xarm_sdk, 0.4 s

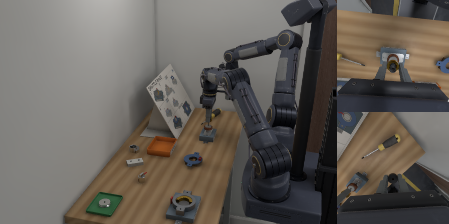R 346 -455 999, 0 0 -100, -61 -80 0, 26. L 405 -246 954, 0 1 -100, -8 100 1, 33. Base. Camera -4 1431 1737, 32 -86 -40, -94 -34 0
right.set_servo_cartesian([346.1, -455.3, 998.9, 179.8, 0.0, -37.2])
right.set_gripper_position(205)
left.set_servo_cartesian([404.5, -246.1, 954.4, 179.6, 0.1, -175.6])
left.set_gripper_position(256)
base.move(0.0, 0.0, 0.0)

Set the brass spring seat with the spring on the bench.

right.set_servo_cartesian([346.1, -455.4, 998.9, 179.9, 0.0, -37.2])
right.set_gripper_position(132)
left.set_servo_cartesian([421.7, -191.5, 974.7, 179.7, 0.1, -175.7])
left.set_gripper_position(185)
